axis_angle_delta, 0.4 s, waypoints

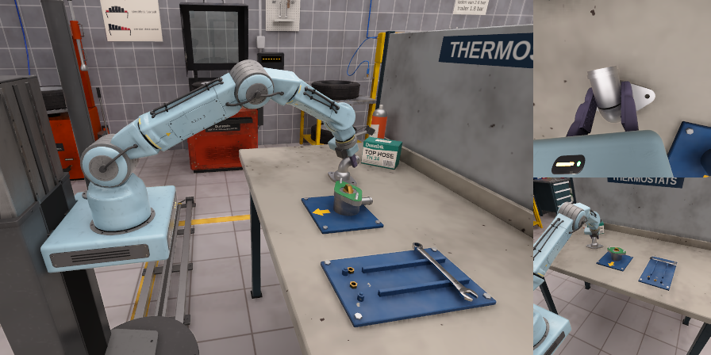R 798 127 63, 44 18 -88, 36 -93 -1, 33. Base. Camera 312 -816 440, 17 90 -39, 98 -19 0

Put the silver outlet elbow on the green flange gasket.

position: -1.0 -1.4 4.2; rotation: -0.45 0.15 0.88 11.7; gripper: 0.0
